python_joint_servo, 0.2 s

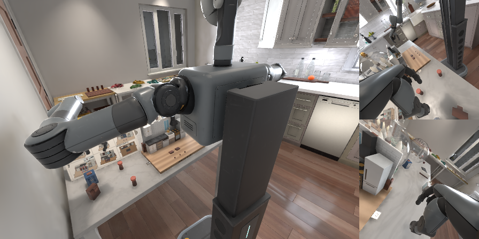R joints 30 86 -72 131 12 -49 88, 469 -249 1007, 1 0 -100, 100 0 1, 26, tips 17 17 123, 26 76 125, 6 44 75, -13 40 66. L joints -13 79 10 103 109 -91 -78, 375 472 1081, -13 13 -98, -4 99 13, 34, tips 17 -11 124, 27 -81 125, 6 -43 74, -13 -40 67. Torso joints 829. Base. Camera -346 388 1524, 79 -42 -45, -49 -87 -5
right.servo_j([0.523, 1.506, -1.257, 2.288, 0.213, -0.851, 1.543])
right.gripper.move(0.026)
right.move_thumb(0.017, 0.017, 0.123)
right.move_index(0.026, 0.076, 0.125)
right.move_middle(0.006, 0.044, 0.075)
right.move_ring(-0.013, 0.040, 0.066)
left.servo_j([-0.228, 1.379, 0.181, 1.790, 1.909, -1.591, -1.358])
left.gripper.move(0.034)
left.move_thumb(0.017, -0.011, 0.124)
left.move_index(0.027, -0.081, 0.125)
left.move_middle(0.006, -0.043, 0.074)
left.move_ring(-0.013, -0.040, 0.067)
torso.move(0.829)
base.move(0.000, 0.000, 0.000)

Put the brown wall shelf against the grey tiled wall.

right.move_thumb(0.016, 0.017, 0.123)
right.move_middle(0.006, 0.044, 0.074)
left.servo_j([-0.138, 1.367, 0.067, 1.728, 1.886, -1.675, -1.500])
left.move_index(0.026, -0.081, 0.125)
